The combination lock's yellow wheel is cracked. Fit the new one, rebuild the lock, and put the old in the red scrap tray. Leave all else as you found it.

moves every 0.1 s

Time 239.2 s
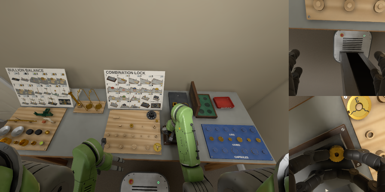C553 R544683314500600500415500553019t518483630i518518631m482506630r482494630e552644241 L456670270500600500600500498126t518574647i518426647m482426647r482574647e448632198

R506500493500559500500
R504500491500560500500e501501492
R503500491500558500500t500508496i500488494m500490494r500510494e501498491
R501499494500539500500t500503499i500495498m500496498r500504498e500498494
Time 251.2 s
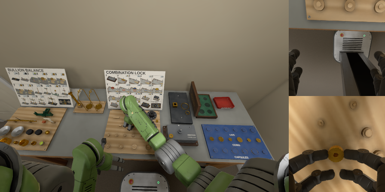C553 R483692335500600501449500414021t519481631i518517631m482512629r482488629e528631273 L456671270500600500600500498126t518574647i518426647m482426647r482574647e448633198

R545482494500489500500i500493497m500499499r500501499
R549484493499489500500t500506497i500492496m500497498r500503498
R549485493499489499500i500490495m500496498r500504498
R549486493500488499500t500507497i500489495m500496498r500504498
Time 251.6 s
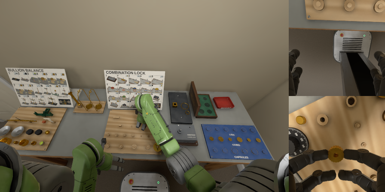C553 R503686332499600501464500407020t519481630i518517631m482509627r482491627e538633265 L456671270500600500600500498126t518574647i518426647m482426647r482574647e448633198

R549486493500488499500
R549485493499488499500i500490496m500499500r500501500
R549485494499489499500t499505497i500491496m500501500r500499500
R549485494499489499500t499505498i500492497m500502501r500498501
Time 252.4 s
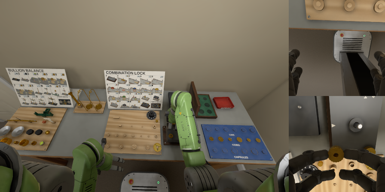C553 R545674327499600501498501400021t518481631i518517632m482511629r482489629e551627252 L456671270500600500600500498126t518574647i518426647m482426647r482574647e448633198

R550492493499489498500i500494497
R551497493500489498500t500504498i500493496m500499499r500501499
R549502494500489499500t500505498i500492496m500498499r500502499
R537513495500490499500t500506498i500491496m500497499r500503499
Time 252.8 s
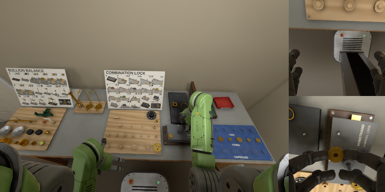C553 R566673325499600500514501401020t518481631i518517631m482510628r482490628e553624250 L456671270500600500600500498126t518574647i518426647m482426647r482574647e448633198

R523521497500492499500i500491496m500497499r500503499
R511519498r500501499
R503510499t500505498m500501500
R500504500t500504498i500493497r500498501
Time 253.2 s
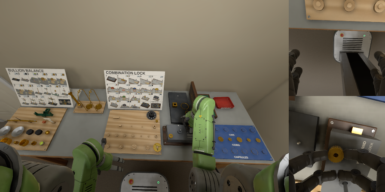C553 R570680324500600500519500402020t518481631i518517631m482508628r482492627e553626249 L456671270500600500600500498126t518574647i518426647m482426647r482574647e448633198

Ri500494497m500503501r500497501
Rt501503498m500503501
Ri500495497r500498501
R500500499t500504498i500493497m500500501r500500501
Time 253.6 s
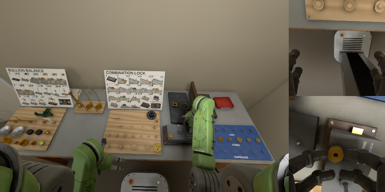C553 R570680324500600500519500402021t519481631i518517631m482511628r482489628e553627249 L456671270500600500600500498126t518574647i518426647m482426647r482574647e448633198

R500501499t500506497i500492496m500498499r500502499
R500503499t500507497i500490496m500496498r500504498
R500505499r500503498
R500507499t500505498i500491496
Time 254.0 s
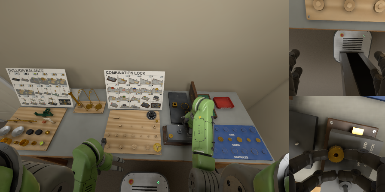C553 R570682324500600500519500402020t519481631i518517631m482508627r482492627e553627249 L456671270500600500600500498126t518574647i518426647m482426647r482574647e448633198

Rm500501501r500499501
Rt500504498i500492496m500502501r500498501
Ri500493497
Rt500503498i500494497m500502501r500498501
Rm500502501r500498501
hold
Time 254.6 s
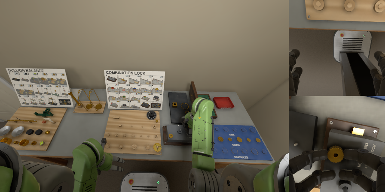C553 R570683324500600500519500402020t519480631i518517631m482510628r482489628e553628249 L456671270500600500600500498126t518574647i518426647m482426647r482574647e448633198

R500500501500503500500t500505498i501493497m500500499r500501500
R500501504500524500500t500506498i501492496m500498499r500502499
R501501508500547500500i501491496m500497499r500503499
R502501509500557500500i501491495
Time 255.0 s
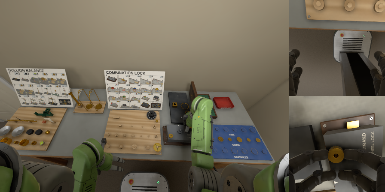C553 R570683326500600500473500404020t519481630i518517631m482509627r482491628e554629251 L456671270500600500600500498126t518574647i518426647m482426647r482574647e448633198

R504500509500559500500i501491496
R507500507500560501500i501491496m500501500r500499500
R508500506500560501500t500504498i501492496
R509501504500560500500t500503499i501493497m500502501r500498501
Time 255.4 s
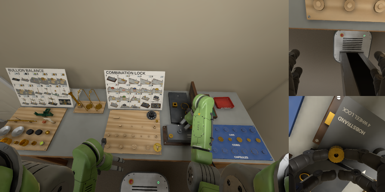C553 R572683329500600500408500460020t519482630i518517631m482509627r482491628e555633255 L456671270500600500600500498126t518574647i518426647m482426647r482574647e448633198

R510501502500559500500i501493497m500502501r500498501
R510500499500559500500i501493497
R509500497500559500500i501492497
R509501496500559500500i501492497
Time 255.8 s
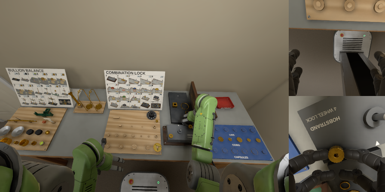C553 R576683329500600500411500546020t519481630i518517631m482510628r482490628e556636256 L456671270500600500600500498126t518574647i518426647m482426647r482574647e448633198

R508501494500560500500t500504498i501491496m500499499r500501499
R506500492500560500500i501490496m500498499r500502499
R504500491500559500500t500505498i501490496
R502501490500559500500i501489495m500498499r500502499
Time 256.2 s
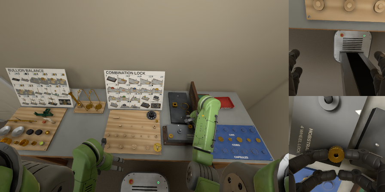C553 R578683326500600500481500598020t519481630i518517631m482509627r482491628e556639255 L456671270500600500600500498126t518574647i518426647m482426647r482574647e448633198

R500501490500559500500i501490495
R498500490500559500500i501490496
R496500490500560500500i501491496m500500501r500499500
R494500492500560500500t499504499i502491496m500501501
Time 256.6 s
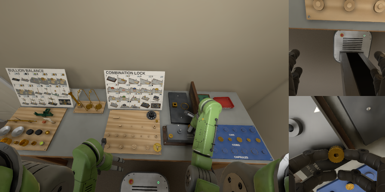C553 R578683322500600500564500576020t519482630i518517631m482508627r482492627e555643252 L456671270500600500600500498126t518574647i518426647m482426647r482574647e448633198

R493500493500555500500t500503499i501493497
R495500496500534500500t500501499i500498499m500500499r500501500
R498499498500512500500t500499500i500501500r500501500
Rt500499500m500501500r500499500
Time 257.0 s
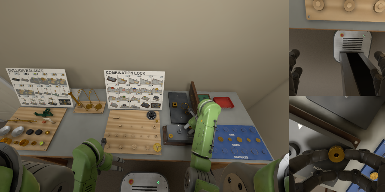C553 R576683321500600500590500544023t519480631i518519631m482508627r482492627e555645251 L456671270500600500600500498126t518574647i518426647m482426647r482574647e447633198

R500499500500496500500t500498500i500501500m500502500r500498500
R503499502500475500500t500497500i500502500m500503500r500497500
R506498504500453500500t500495500i500505500m500508501r500492501
R506497507500442500500i500507499m500512502r500488502
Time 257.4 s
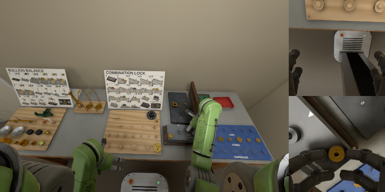C553 R577683322500600500569500572028t519477631i518521631m482512627r482488627e555643252 L456671270500600500600500498126t518574647i518426647m482426647r482574647e448633198

R504497508500440500500t500498500i500504499m500511503r500489502
R502498508500440500500i500501499r500493502
R500498508500441500500t500501500i500499500m500504501
R498497509501441500500m500502501r500498501
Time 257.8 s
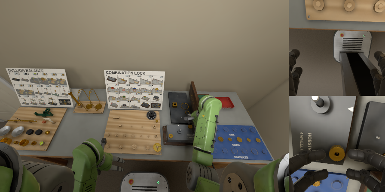C553 R578682326500600499476501597033t519476631i518525630m482523630r482477630e556640255 L456671270500600500600500498126t518574647i518426647m482426647r482574647e448633198

R497497508501441500500
R495498507500440500500
R493498505500440500500
R492497504500441500500
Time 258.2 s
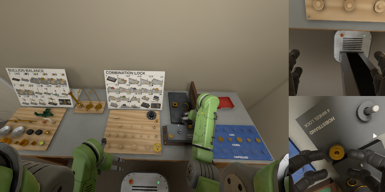C553 R576681329500600500409500542032t519476631i518524631m482524631r482476630e556637257 L456671270500600500600500498126t518574647i518426647m482426647r482574647e447633198

R491497502500441500500
R491497500501440500500
R491498498501440500500
R492498496500441500500
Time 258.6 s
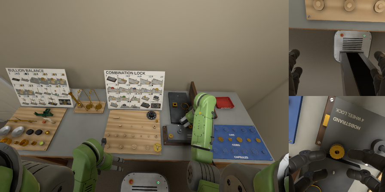C553 R572680329500600500410500456032t519476631i518524631m482524631r482476630e555634256 L456671270500600500600500498126t518574647i518426647m482426647r482574647e448633198

R492498494500441500500
R494498493500441500500
R495500492500441500500t500503500i500497500m500497500r500502500
R497506491500441500500t500505500i500495500m500495500r500505500
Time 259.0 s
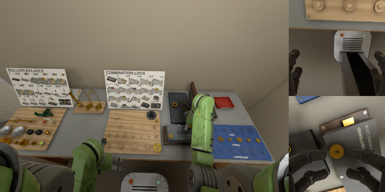C553 R570680326500600500467500406031t519477631i518524631m482523631r482477630e554630252 L456671270500600500600500498126t518574647i518426647m482426647r482574647e448633198

R499512491500445500500i500495500m500495500
R500509494500465500500t500503500i500495500m500495500r500505500
Rt500497500i500495500m500495500r500505500
Rt500499499i500498499m500498499r500502499
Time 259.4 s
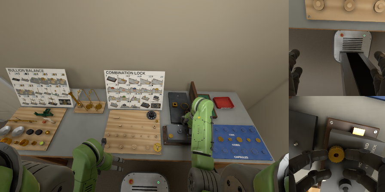C553 R570683324500600500520500402023t519479631i518518631m482516631r482483630e553629250 L456671270500600500600500498126t518574647i518426647m482426647r482574647e448633198

Rt500503498i500494497m500494497r500505497
Rt500507497i500489494m500491495r500509495
Rt500507497i500489494m500491495
R500499501500504500500t500509497i500486494m500492497r500508497
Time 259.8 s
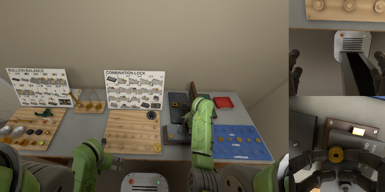C553 R570683324500600500518500402020t519481630i518517630m482507626r482491626e553630249 L456671270500600500600500498126t518574647i518426647m482426647r482574647e448633198

R500499504500524500500e501493503 Le500501500
R501500507500546500500t500509497i500486494
R502500508500557500500t500508496i500487494m500498500r500502500
R504500508500560500500t500506497i500490496m500501501r500499501
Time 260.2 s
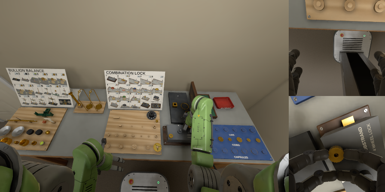C553 R570683327500600500453500412019t519482630i518517631m482506626r482493626e554630252 L456671270500600500600500498126t518574647i518426647m482426647r482574647e448634198

R506500507500560500500t500504498i500492497m500503502r500497502
R508500506500560500500t500503499i500494498m500504502r500496502
R509500504500559500500t500502499m500504502r500496502
R509500502500559500500i500495498m500504502r500497502
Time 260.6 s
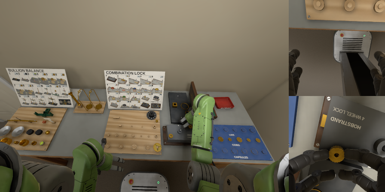C553 R573683329500600500402500482021t519482631i518518631m482510629r482489629e555633255 L456671270500600500600500498126t518574647i518426647m482426647r482574647e448634198

R509501499500560500500i500495498r500497501
R510501497500560500500t500502499m500502501r500498501
R509500496500559500500r500499500
R508500494500559500500t500503499i500493497m500498499r500502499
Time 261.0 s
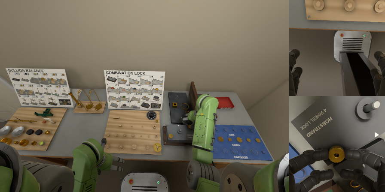C553 R577683328500600500417500556021t519481630i518518631m482512630r482487629e556637256 L456671270500600500600500498126t518574647i518426647m482426647r482574647e448634198

R506500492500559500500t500505498i500490496m500496498r500504498
R505500491500560500500i500489495m500495497r500505497
R502500491500559500500t500505498i500490496r500504498
R500500490500559500500i500491496m500499500r500501500
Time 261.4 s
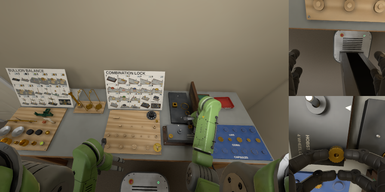C553 R579683325500600500492500600020t519482630i518517631m482508627r482491627e556640254 L456671270500600500600500498126t518574647i518426647m482426647r482574647e448634198

R498500490500559500500t500504498i500492497m500501501r500499501
R497500491500559500500i500493497m500502501r500498501
R495500492500559500500t500503499i500494498m500503502r500497502
R494500493500556500500t500502499i500496499m500502501r500498501
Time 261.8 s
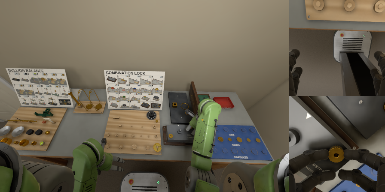C553 R577683321500600500579500561020t519481631i518518631m482510629r482489629e555643251 L456671270500600500600500498126t518574647i518426647m482426647r482574647e448634198

R496500496500535500500t500501500i500498500m500499500r500501500
R498499498t500500499i500500499m500499499r500501499
R499499499500502501500t500499500i500501500m500500499r500500499
R501499500500496501500t500498499i500502499m500502499r500498499
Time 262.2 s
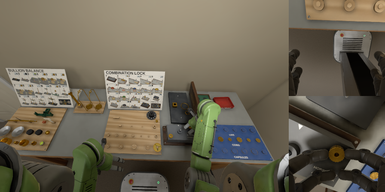C553 R576683321500600500590500543023t519481631i518519631m482509628r482490628e555644251 L456671270500600500600500498126t518574647i518426647m482426647r482574647e448634198

R503498502500475500500t500497500i500502500m500503500r500497500
R505498504500453500500t500495500i500505500m500508501r500492501
R505498506500442500500i500505500m500511502r500489502
R504498508500440500500t500498500i500503500m500510502
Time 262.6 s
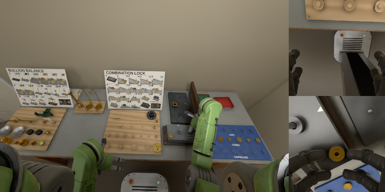C553 R578682323500600500541500591033t519475631i518524631m482519629r482481629e555642253 L456671270500600500600500498126t518574647i518426647m482426647r482574647e448634198

R503498509500441500500r500494502
R501498509501441500500t500501500m500504501
R498497508501441500500r500498501
R496497507500441500500
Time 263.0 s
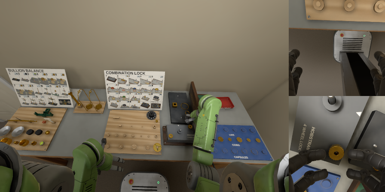C553 R578682326500600500465500594033t519476631i518524631m482523630r482477630e556639255 L456671270500600500600500498126t518574647i518426647m482426647r482574647e447634198

R495498506500441499500
R493498506500440500500
R492497504500440500500
R491497502501441500500
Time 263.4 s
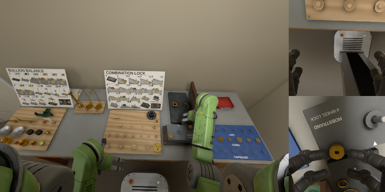C553 R575681329500600500402500521032t519476631i518524631m482524630r482476631e556636257 L456671270500600500600500498126t518574647i518426647m482426647r482574647e448634198

R491498500501441500500
R491498498500441500500
R491498496500440500500
R493498494500440500500
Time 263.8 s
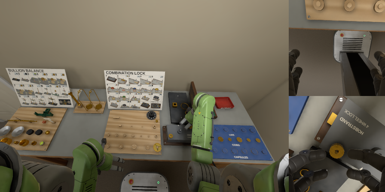C553 R571680328500600500422500437032t519476631i518524631m482524630r482476631e555633255 L456671270500600500600500498126t518574647i518426647m482426647r482574647e448634198

R494499492500441500500
R495500492500441500500
R497506491500441500500
R499511491500441500500t500503500i500497499m500498500r500503500
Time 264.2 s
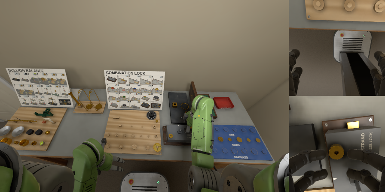C553 R570682325500600500499500400032t519476631i518524631m482524630r482476631e554630251 L456671270500600500600500498126t518574647i518426647m482426647r482574647e448634198

R502509491500440500500t500505500i500494499m500495500r500505500
R503503492500444500500r500505500
R502501494500466500500t500503500i500495500m500495500r500505500
R501500497500488500500t500502500i500500501m500495500r500505500
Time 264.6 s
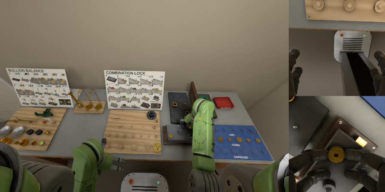C553 R571684322500600500559500420023t519481631i518519631m482518630r482482631e553628248 L456671270500600500600500498126t518574647i518426647m482426647r482574647e448634198

Rt500499499i500498499m500498499r500502499
Rt500502497i500493496m500495497r500505497
Rt500506496i500488494m500491495r500509495
Rr500509495
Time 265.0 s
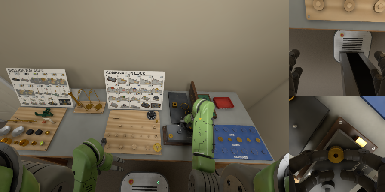C553 R571684322500600500560500420020t519481629i518517629m482511627r482490627e553628248 L456671270500600500600500498126t518574647i518426647m482426647r482574647e447634198

Rt500509497i500487495m500492497r500508497
Rr500505499
R499499501500504500500t499510497i500487495
R498500503500524500500t499508497m500498500r500502500e500498502 Le500501500
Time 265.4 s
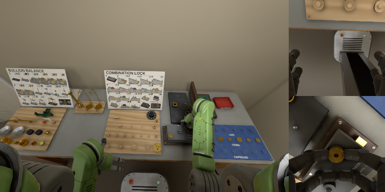C553 R570683322500600500554500416019t518482631i518517631m482507626r482494626e553628248 L456671270500600500600500498126t518574647i518426647m482426647r482574647e448634198

R497500506500547500500t500506497i500489495m500500501r500500501
R498500508500557500500t500505498i500491497m500502502r500497502
R499500509500559500500t500504498i500493497m500503502r500496502
R502500509500560500500t500503499i500494498m500504502r500496502
